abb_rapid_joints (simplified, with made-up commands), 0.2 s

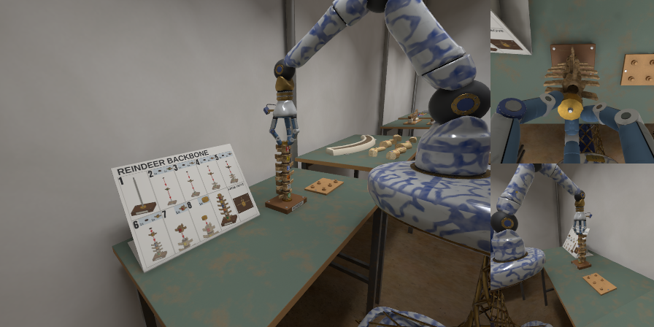R joints -23 24 -8 99 5 56 127, 507 136 1024, 1 2 -100, -42 -91 -3, 24, tips 0 -20 146, 2 18 141, -18 10 147. Torso joints 569. Base. Camera -63 756 1168, 78 -58 -26, -61 -79 -8
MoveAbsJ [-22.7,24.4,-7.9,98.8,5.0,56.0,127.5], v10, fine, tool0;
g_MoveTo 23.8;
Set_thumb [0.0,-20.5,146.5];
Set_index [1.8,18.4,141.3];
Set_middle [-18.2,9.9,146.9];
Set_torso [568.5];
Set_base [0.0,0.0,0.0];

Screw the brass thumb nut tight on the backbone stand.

MoveAbsJ [-24.0,24.5,-9.3,98.6,5.6,56.1,133.7], v30, fine, tool0;
g_MoveTo 8.1;
Set_thumb [1.0,-0.2,137.0];
Set_index [-0.2,2.3,138.3];
Set_middle [2.8,-15.1,128.9];
Set_base [0.0,0.1,0.0];
